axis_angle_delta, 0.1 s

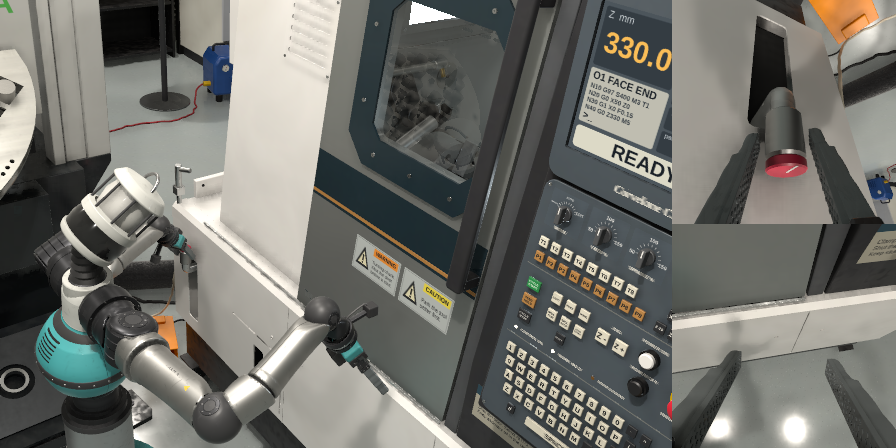R 418 -478 901, 55 -15 -82, -25 -97 1, 80. L 519 522 616, 53 31 -79, -52 85 -1, 46. Camera -463 -1318 1965, 57 65 -50, 78 -62 8

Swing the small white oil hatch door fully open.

right position: 0.0 0.0 0.0
left position: -0.9 -0.4 0.1; rotation: -0.39 0.08 0.92 0.6; gripper: 5.2
